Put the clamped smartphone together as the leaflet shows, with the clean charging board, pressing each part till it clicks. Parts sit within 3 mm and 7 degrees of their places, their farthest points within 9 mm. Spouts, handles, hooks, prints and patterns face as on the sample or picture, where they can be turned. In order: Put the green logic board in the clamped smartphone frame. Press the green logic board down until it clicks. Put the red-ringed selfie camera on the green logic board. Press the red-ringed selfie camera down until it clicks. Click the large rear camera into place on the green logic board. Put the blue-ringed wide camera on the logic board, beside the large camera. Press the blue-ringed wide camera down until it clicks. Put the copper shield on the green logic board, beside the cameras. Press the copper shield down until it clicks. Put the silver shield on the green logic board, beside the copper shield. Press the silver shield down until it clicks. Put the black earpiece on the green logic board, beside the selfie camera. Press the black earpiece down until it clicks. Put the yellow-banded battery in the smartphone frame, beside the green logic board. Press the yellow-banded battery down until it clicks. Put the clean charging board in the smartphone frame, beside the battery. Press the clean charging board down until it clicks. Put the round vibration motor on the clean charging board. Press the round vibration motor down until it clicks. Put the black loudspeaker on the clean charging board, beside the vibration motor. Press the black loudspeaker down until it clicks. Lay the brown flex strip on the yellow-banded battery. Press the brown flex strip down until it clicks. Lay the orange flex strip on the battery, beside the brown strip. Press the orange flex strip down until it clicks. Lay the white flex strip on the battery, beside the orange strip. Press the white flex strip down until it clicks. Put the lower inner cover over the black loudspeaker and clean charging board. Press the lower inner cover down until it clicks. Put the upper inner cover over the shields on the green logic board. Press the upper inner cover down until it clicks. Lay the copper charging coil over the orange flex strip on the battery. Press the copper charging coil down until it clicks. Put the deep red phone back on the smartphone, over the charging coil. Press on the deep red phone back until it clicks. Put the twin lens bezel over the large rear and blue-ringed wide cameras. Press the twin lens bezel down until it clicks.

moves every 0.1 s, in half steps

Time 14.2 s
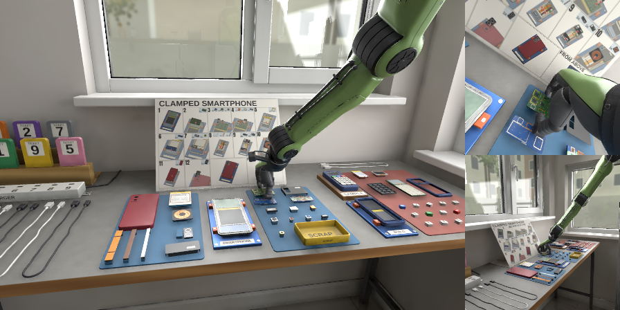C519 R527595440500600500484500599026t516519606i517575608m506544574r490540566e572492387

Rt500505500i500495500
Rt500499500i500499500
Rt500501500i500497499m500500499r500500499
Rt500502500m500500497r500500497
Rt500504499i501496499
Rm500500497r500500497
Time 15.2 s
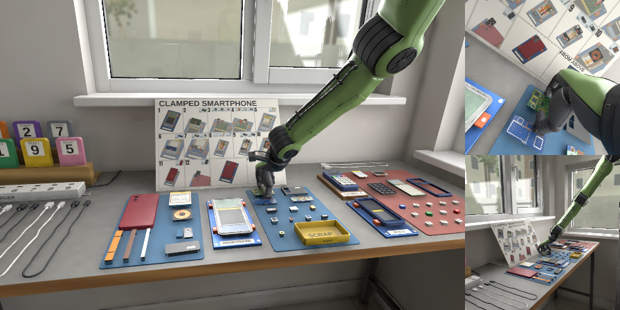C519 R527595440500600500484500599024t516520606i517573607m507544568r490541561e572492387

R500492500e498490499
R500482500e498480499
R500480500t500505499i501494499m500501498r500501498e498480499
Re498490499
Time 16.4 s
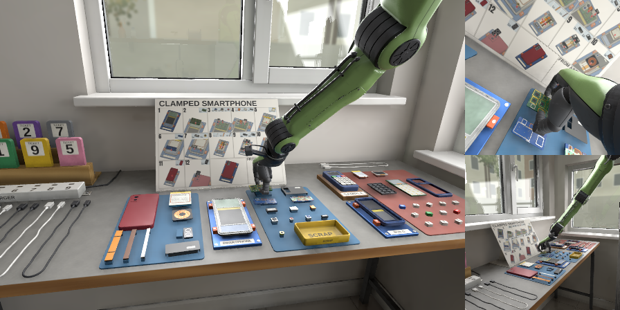C519 R525591438500600500484500599024t516520607i516573608m506544564r490543556e573489387

R436468448
R430462443
R434460444
R441462449
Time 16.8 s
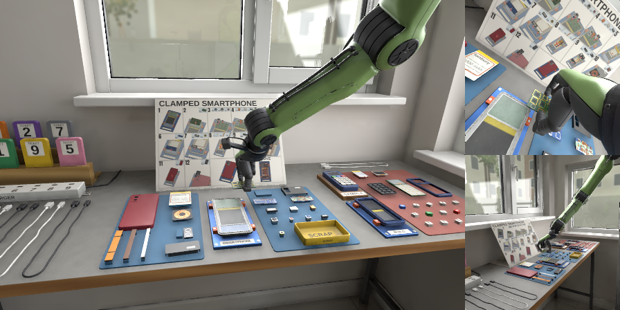C519 R510582426500600500484500599024t516520607i516573608m506544564r490543556e571489387

R449466455
R461472466
R472480477
R485490486
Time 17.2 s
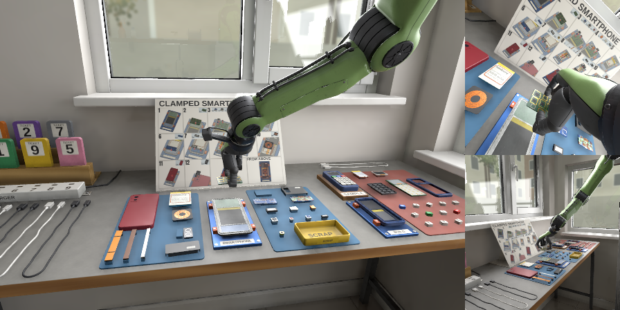C519 R501576418500600500484500599024t516520607i516573608m506544564r490543556e569490386

hold
hold
hold
R500506500
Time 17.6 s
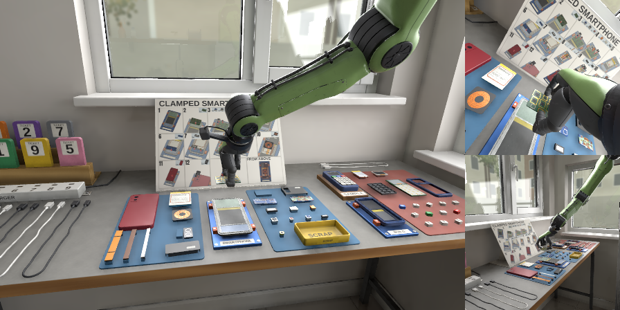C519 R500575418500600500484500599024t516520607i516573608m506544564r490543556e569490386

R500518500e498518499
R500536500e500536500
R501550498e498548499
R501554498e498548496
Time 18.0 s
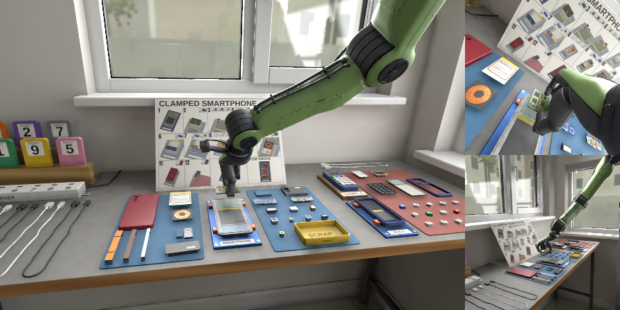C519 R500584418500600500484500599024t516520607i516573608m506544564r490543556e568497386

R500552500e496548495
R500544500e498544499
R500530497e504538505
hold
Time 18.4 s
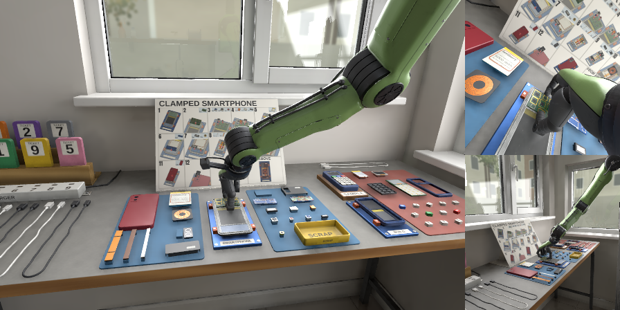C519 R500592418500600500484500599024t516520607i517573607m506544564r490543556e569506386

R500502500
hold
R500502500
hold
Rt501505499i501495499m500500499
Rt500502500i500498500m500500499
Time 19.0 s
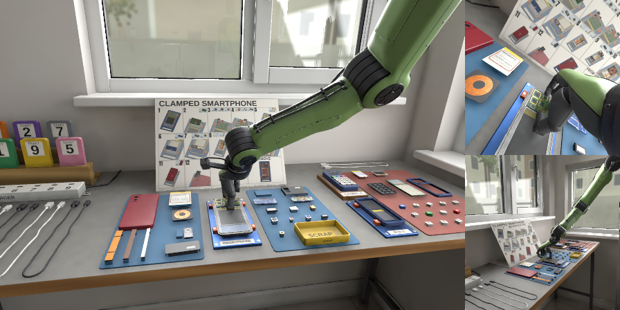C519 R500592418500600500484500599024t517520607i517573608m506544563r490543556e569507386

Rt500499500i500501500m500500501
Rt499498500i499502500m500500501
Rt499496500i500504500
hold
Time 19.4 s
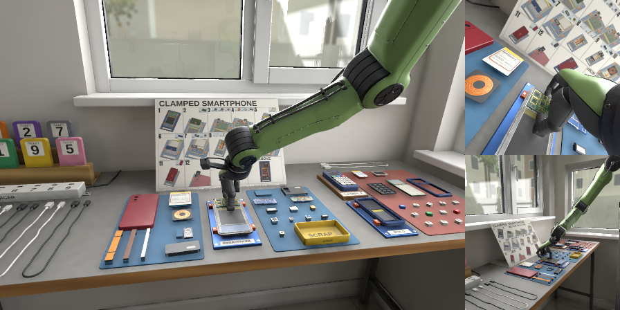C519 R500592418500600500484500599026t516518607i516574607m506544564r490543556e569507386

hold
Ri499503501
hold
Ri499503501
hold
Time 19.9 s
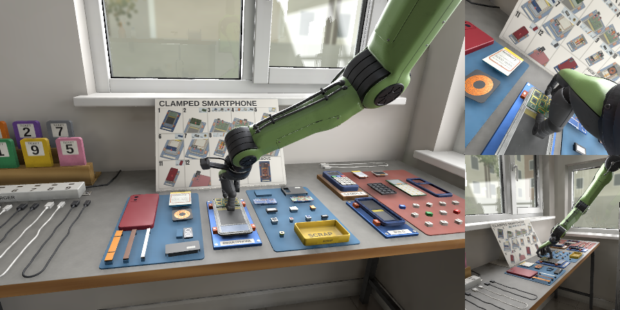C519 R500592418500600500484500599030t516516607i516578608m506544564r490543556e569507386

hold
Ri500499500m500499504r500498504
Rt500501500m500499510r500497510
R498490499t500503500i500496499m500499508r500498507e498490499
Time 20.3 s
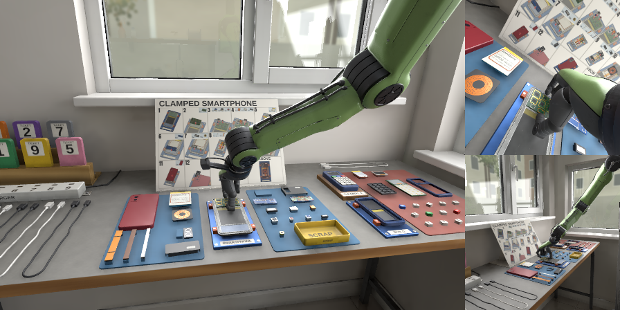C519 R500592418500600500484500599029t515516607i516578608m506543571r490541563e569507386

R500474500t501506499i501494498m500500501r500500501e498474499
R500460500t501499500i500501500m500500502r500500502e500460500
R501454498e500456500
R500460500t500497500e498458499
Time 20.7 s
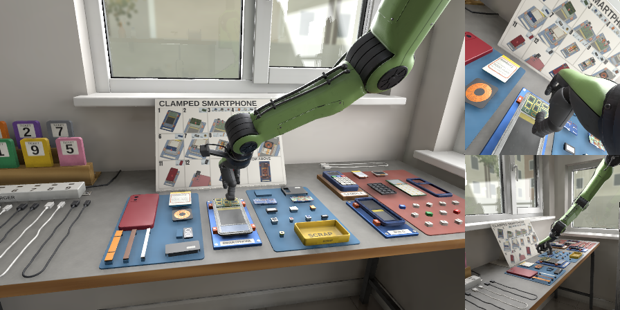C519 R500583418500600500484500599028t516517607i516577607m506543574r490540566e569499386

R502474501i500501500e497470498
R500490500
hold
hold
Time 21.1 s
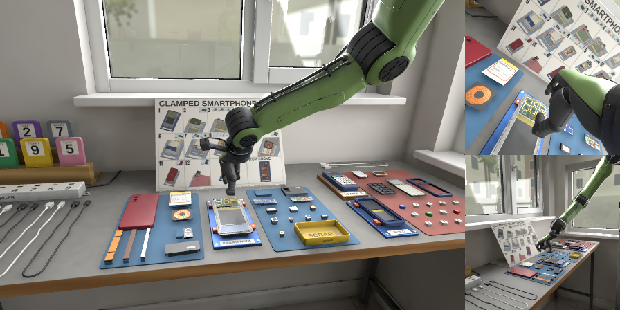C519 R500581418500600500484500599029t516517607i516577607m506543574r490540566e569496386

hold
hold
Rt508505503i499506503m500500504
Rt534521503i500526507m499505523r500499513
Rt549541493i504547502m497542549r497517543
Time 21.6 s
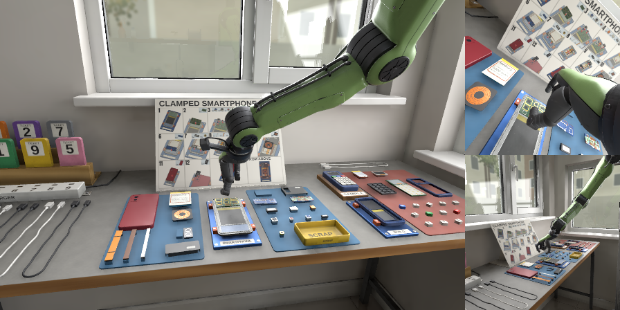C519 R500581418500600500484500599027t539528611i515596614m506545591r490539575e569496386

Rt543557477i507553488m498595533r494566550
Rt514561467i509534485m500598503r493598519
Rt491548472i507516489r496579491
Rt488527480i505505495r499537482
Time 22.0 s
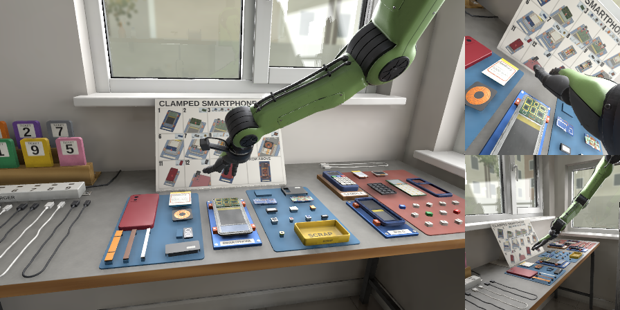C519 R500581418500600500484500599031t565598576i525641600m505647608r483635607e569496386

Rt491509495i500495505m500504496r500510492
Rt496489510i492468523m499469517r500489508
Rt489473516i490436528m499418510r503439516
Rt478460512i493425518m501405476r506407487
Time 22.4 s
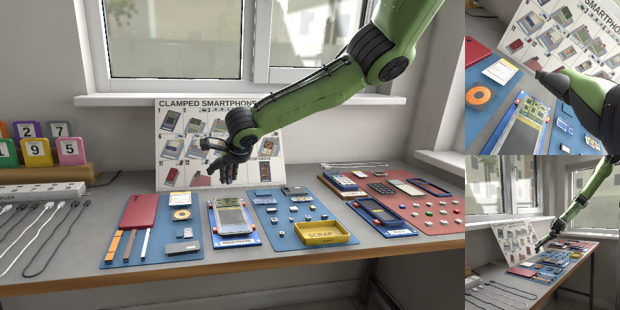C519 R500581418500600500484500599004t556590584i518609622m503609625r484617617e569496386

Rt467455497i499443503m503435454r506423454
Ri501472497r504465451
Rt486484494i501490498r501494474
Rt495494498i500496499m500498493
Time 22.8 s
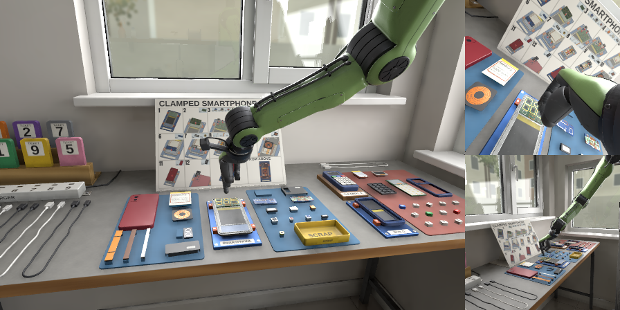C519 R500581418500600500484500599000t524547581i517553626m506544579r490540568e569496386

Rt497497499i500496499m500499494r500500497
R500508500i500496499m500500496e498508499
R500522500t498499499e498522499
R501536498e500536500
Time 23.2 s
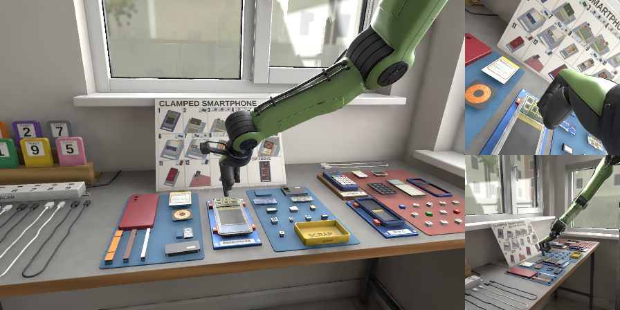C519 R500584418500600500484500599000t521545581i517549625m506544574r490540566e569498386

R501538498e500538500
R500528500e500530500
R500516497
hold
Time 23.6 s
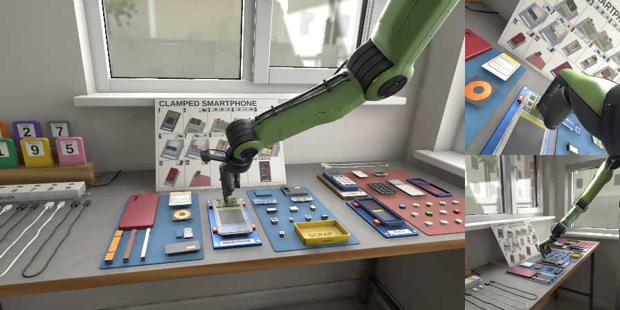C519 R500587418499600501484499599000t521544580i517548624m506544574r490540566e569503387

hold
hold
hold
hold
R501518498i500502501
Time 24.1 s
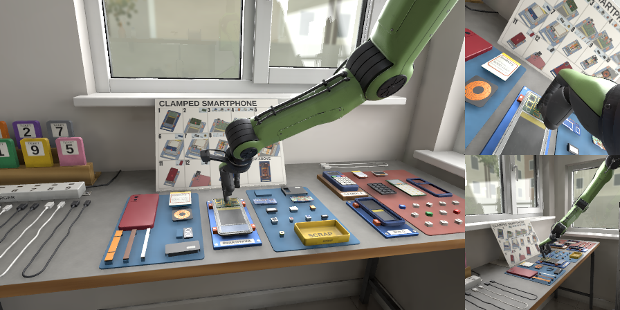C519 R500587418499600501484499599000t521544580i517547624m506544574r490540566e569503387

R501520498
hold
Ri500502501
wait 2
R498516499
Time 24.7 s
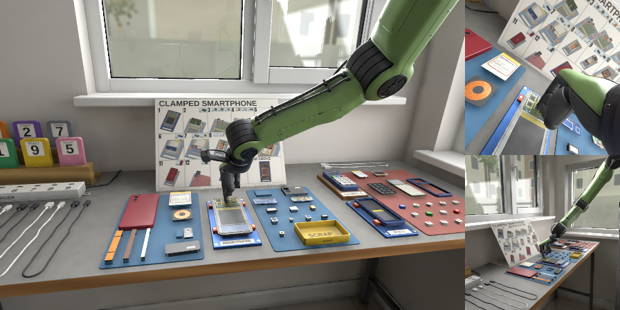C519 R500587418499600501484499599000t521544580i517548625m506544574r490540566e569503387

R498504499e498494493
R498484499e499476494
R499464502e498460499
R500450500i500499500e500454500
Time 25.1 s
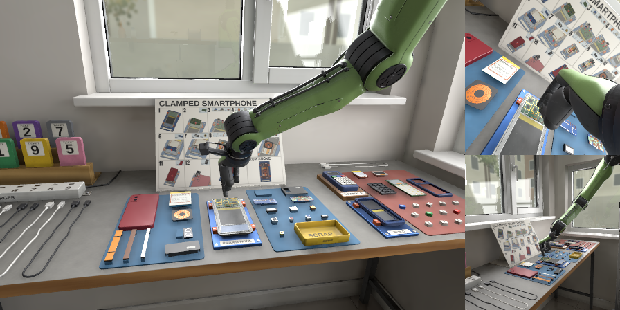C519 R500584418500600500484500599000t521544580i517549625m506544574r490540566e569498386

R501452498e498454499
R501466498e496462495
R500486500e498480496
hold
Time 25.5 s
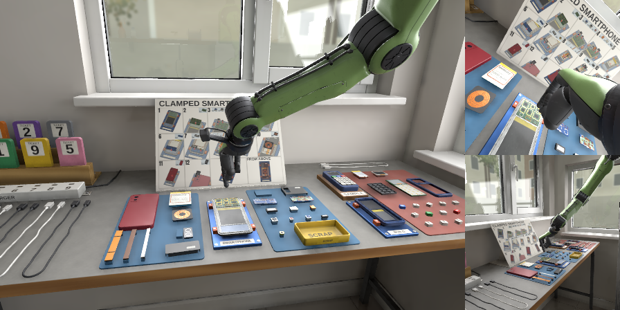C519 R500576418500600500484500599000t521544580i517547624m506544574r490540566e569491386

hold
hold
hold
R500498500
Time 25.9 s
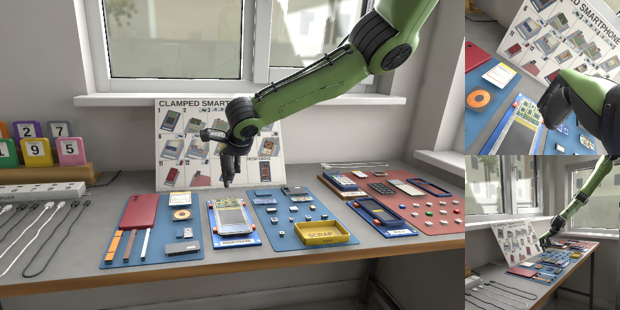C519 R500576418500600500484500599000t521544580i517547624m506544574r490540566e569491386

R500498500
R500496500
hold
hold
hold
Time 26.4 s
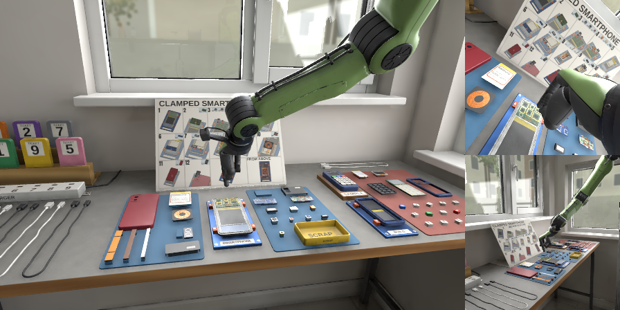C519 R500576418500600500484500599000t521544580i517547624m506544574r490540566e569491386

Rt500500501i499502501
Rt499499513i498514503
Rt498485535i498528504
Rt495458542i498545501
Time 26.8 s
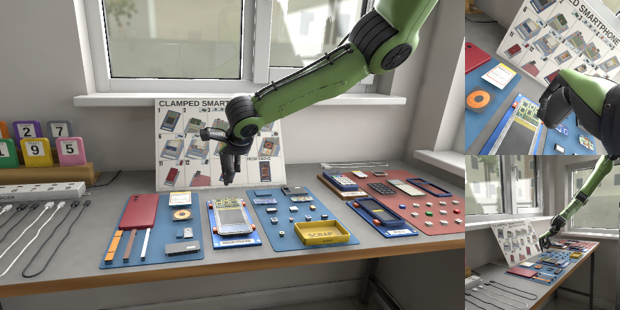C519 R500576418500600500484500599003t519538606i515568628m506544574r490540566e569491386

Rt496448527i500542497
Rt497459507i500525496
Rt499482498i500513496
Rt500494499
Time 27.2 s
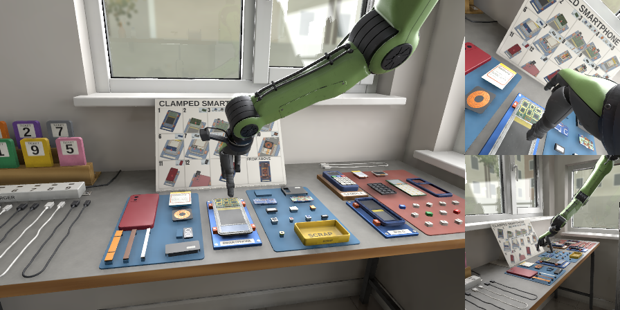C519 R500576418500600500484500599068t515490623i515604624m506544574r490540566e569491386

Rt500497499
Ri500501500
R503502500500498500500t500511501i500487502
R507506500498490499500t500516500i500481498
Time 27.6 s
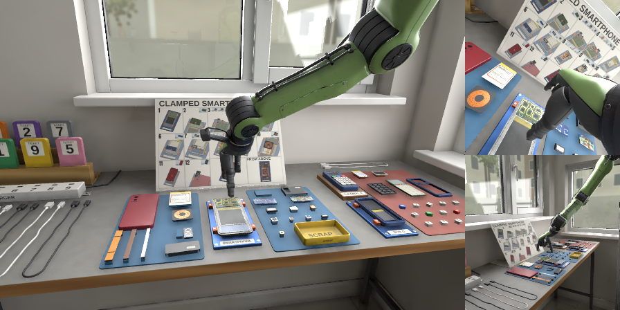C519 R501576418500600500482500598061t515495624i515597625m506544574r490540566e569491386

R513508502500480497500t500516496
R519510501500472497500t499513489i500488486
R522510501500466497500t500512484i501489485
R523510499500464497500t501510487i502490488
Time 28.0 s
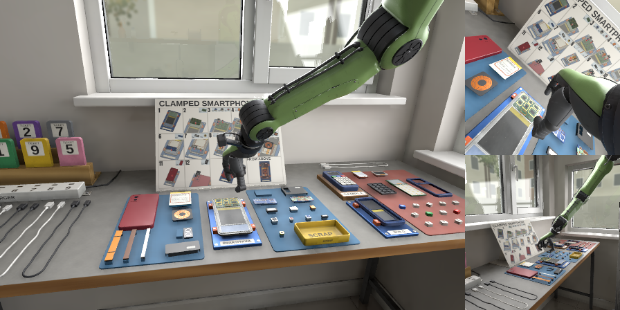C519 R504578418502600500465501593034t515512614i515579612m506544574r490540566e574489388

R524510498500464497500t502512493i502490496
R526508495500466497500t501510498i501489500
R525506493500466497500t501511499i501488500
R526506492498464499500i500495500
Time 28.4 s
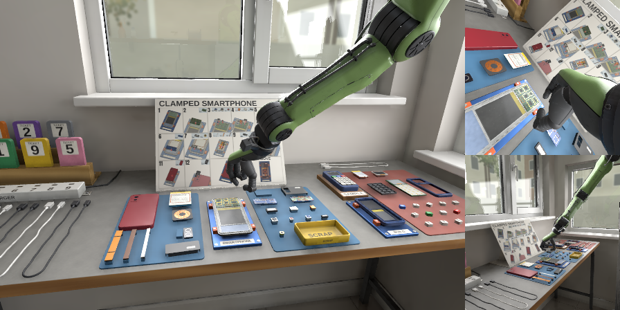C519 R510580417504600501439502579012t517527606i518564608m506544574r490540566e580485391

R529506491498464499500i501495500
R530504490500464497500t500505500
R530502490500464497500t500496500i501496499m500500499r500500499
R531502488498466499500t500497500i500499499m500499500
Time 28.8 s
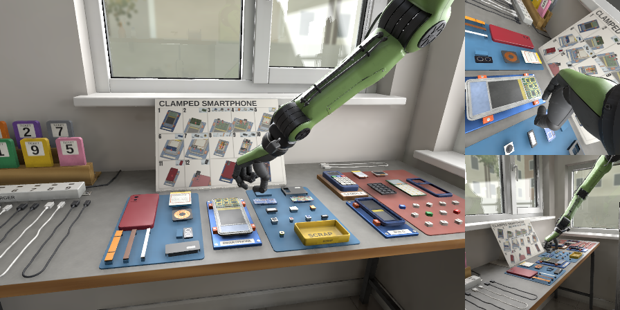C519 R516581416505600502422503562007t517531606i518561608m506544574r490540566e585481394

R532500487498466499500t500499500i500499500m500500501
R535498483498464499500t500503499i500497499m500500499r500500499
R536496482498464499500t500501500i499500500m500501500r500500501
R536496482499464502500t500501500i499500500r500500501
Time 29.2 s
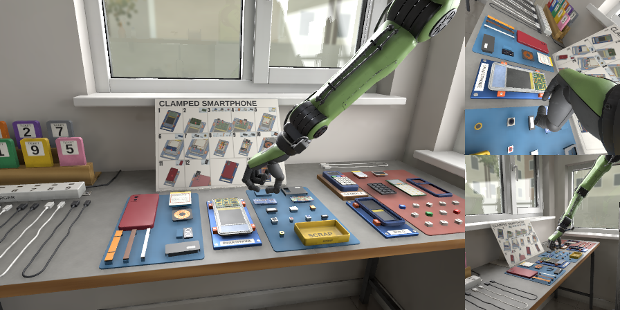C519 R523581412506600502408504539006t517530606i518559607m506543574r490540565e590476397

R536494482499464502500t500503499i500499499m500500499r500500499
R537492480499466502500t500501500i500501500m500500501r500501500
R538490479498466503500t500501500m500500501r500500501
R541488478498466503500t500501501m500500501r500500501
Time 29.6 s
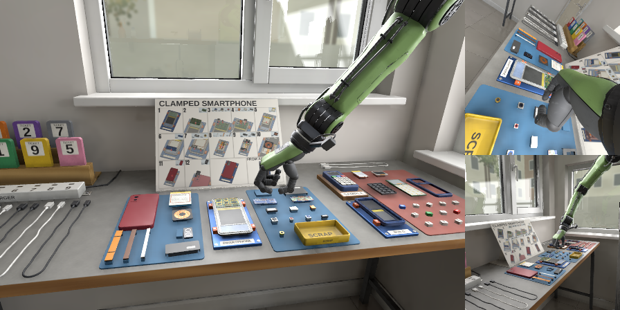C519 R530579408504600502401503513005t517532606i518560607m506544574r490540566e594471399

R541486478498466503500
R539486477496468505500
R534486481496474505500
R528488486498482503500
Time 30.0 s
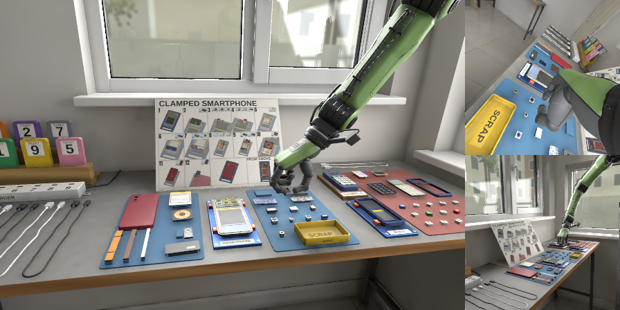C519 R539576403501600500401501488004t517533607i518561607m506544574r490540566e598466401

R517490490499488502500
R509496494
hold
R500500500
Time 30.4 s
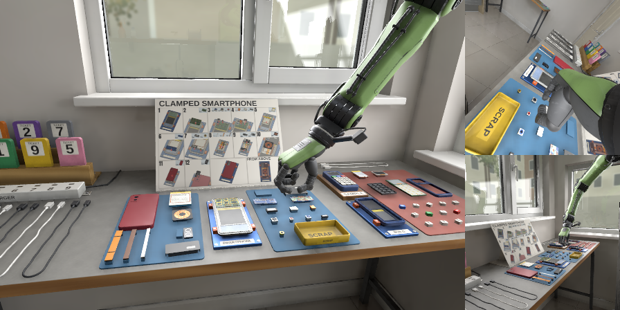C519 R541576402500600500401500484004t517533607i518561607m506544574r490540566e599464401

hold
R500502500e498502503
R500514500e498514503
R500530500e499530502
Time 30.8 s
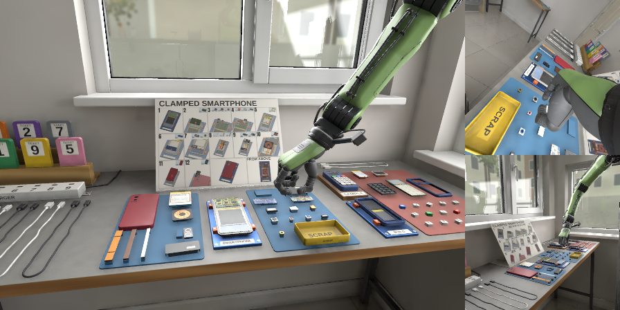C519 R541578402500600500401500484004t517533607i518561607m506544574r490540566e599465401

R500538500e499540502
R498534499e499536502
R498520499e499522502
R500506500e499508502
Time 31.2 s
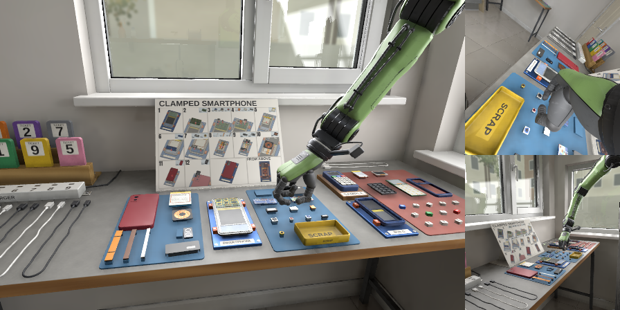C519 R541584402500600500401500484004t517533607i518561607m506544574r490540566e599472401

hold
hold
R500500500
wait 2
R500500497500498500500
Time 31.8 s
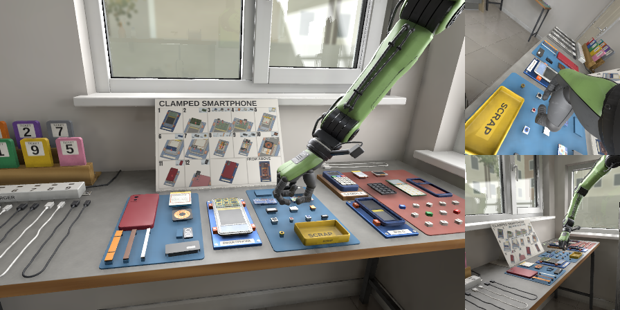C519 R541584403500600500401500484004t517533607i518561607m506544574r490540566e599472401

hold
hold
hold
R500506500e500506500
R500520500e500520500
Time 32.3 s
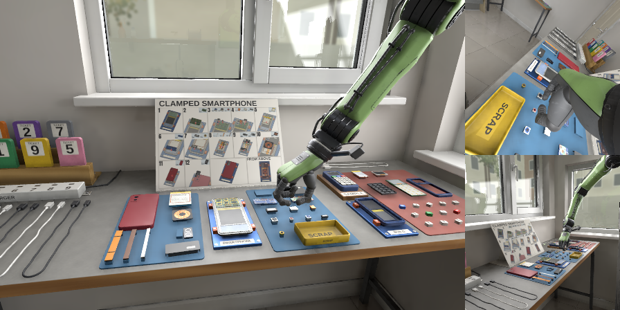C519 R541585402500600500401500484004t517533607i518561607m506544574r490540566e599473401

R500536500e500536500
R500544500e501546498
R500544500e500544500
R500534500e500534500
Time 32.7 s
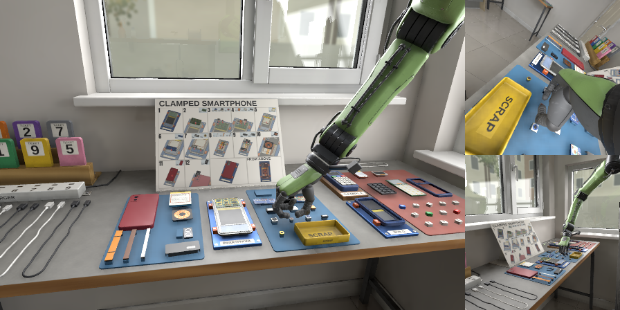C519 R541594402500600500401500484004t517533607i518561607m506544574r490540566e599481401

R500516500
hold
hold
hold
hold
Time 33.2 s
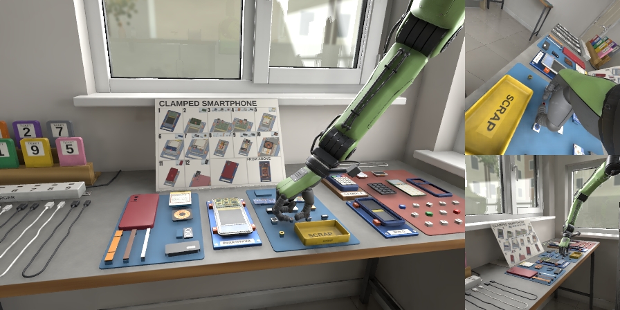C519 R541595402500600500401500484004t517533607i518561607m506544574r490540566e599483401

Rt500505500i500495500
R498500499
Ri501495500
Ri501495500
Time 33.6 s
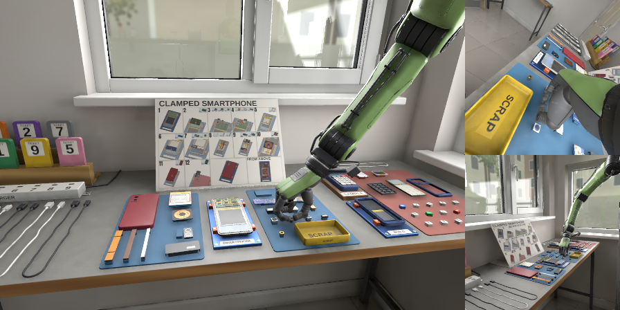C519 R541595402500600500401500484000t517537607i519557608m506544574r490540566e599483401

Rt500498499i500498499
Rt501501497i501497497m500500497r500500497
Rt501503497
Rt501505498i501496499m500500497r500500497
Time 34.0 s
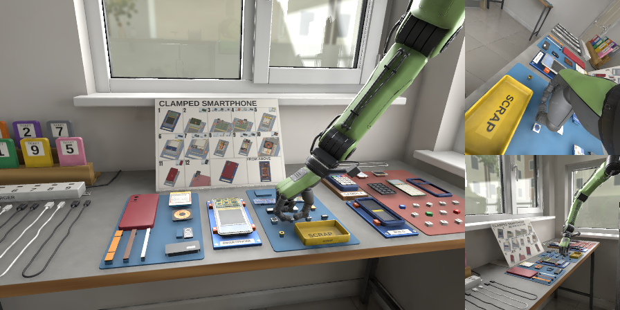C519 R541595402500600500401500484000t518535606i519555607m506544572r490540564e599483401

Rm500500497r500500497
R500500500i500496499m500500497r500500497
Ri500496498m500500497r500500497
R500496500m500500497r500501497
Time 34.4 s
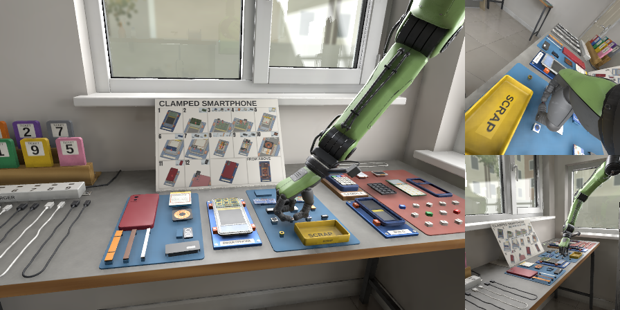C519 R541595402500600500401500484000t518536606i519555608m507544568r490540560e599483401

R499488502497498498500
R491478506498498496500m500500497r500501497
R473474513
R452470522m500500497r500501498
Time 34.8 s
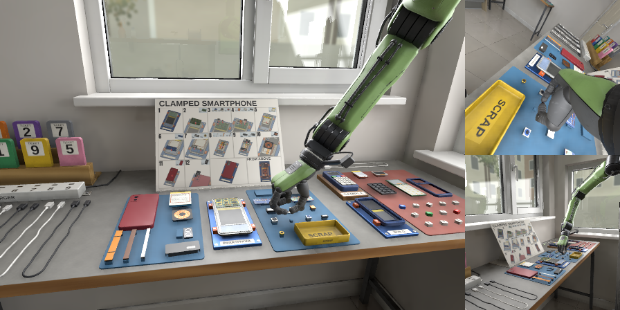C519 R537590404502600499402502483000t518535606i519555608m507544565r490542557e595479405

R431462529
R419454535
R415452537500500503500m500501499r500501500
R417452538500502503500
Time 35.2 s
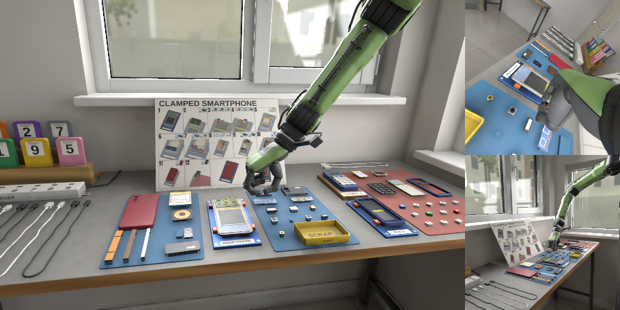C519 R520580412501600499401501483000t518535606i519555608m507544563r490543556e583472412

R420450538
R424450536503502502500
R429452532
R441458526
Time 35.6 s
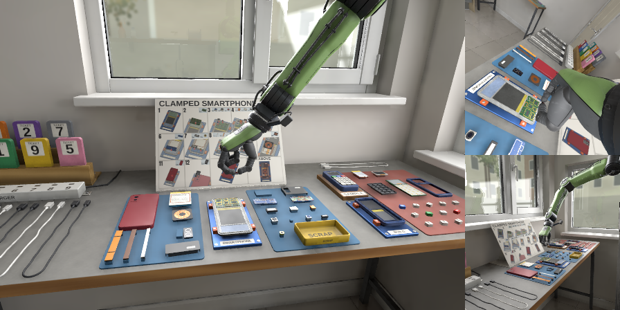C519 R504570419500600500401500484000t518535606i519555608m507545562r490543556e570464416

R457466518499500502500
R474478511
R488490506
hold
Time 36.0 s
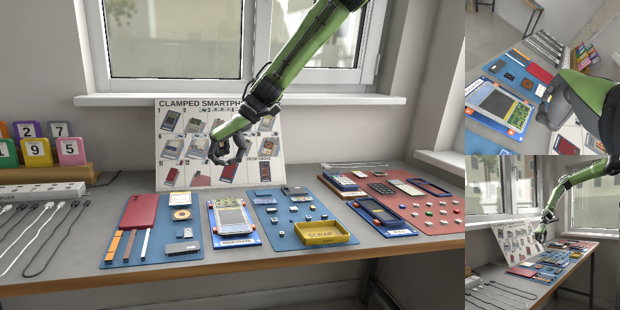C519 R499566421500600500401500484000t518535606i519555608m507545562r490543556e565460416

hold
hold
R501504498
R501514498e500512500
R500528500e497528500
